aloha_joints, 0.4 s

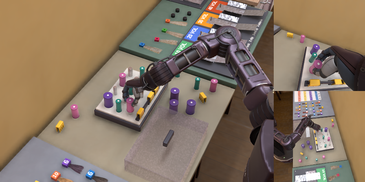R joints 116 66 -119 115 59 -70 101, 519 -289 111, 16 18 -97, 76 -65 0, 22, tips 13 21 104, 20 55 105, 6 56 105, -8 35 47, -18 35 43. Torso joints 550. Base. Camera 319 590 1049, 14 -70 -70, -98 -19 -1
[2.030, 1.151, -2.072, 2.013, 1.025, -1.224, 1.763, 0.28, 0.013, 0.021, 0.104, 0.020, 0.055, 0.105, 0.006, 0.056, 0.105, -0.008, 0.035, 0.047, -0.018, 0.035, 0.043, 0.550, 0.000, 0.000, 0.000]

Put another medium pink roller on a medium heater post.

[1.973, 1.152, -2.083, 2.017, 0.964, -1.190, 1.804, 0.09, 0.014, 0.033, 0.101, 0.019, 0.049, 0.103, 0.005, 0.050, 0.103, -0.008, 0.036, 0.047, -0.018, 0.034, 0.043, 0.550, 0.000, 0.000, 0.000]
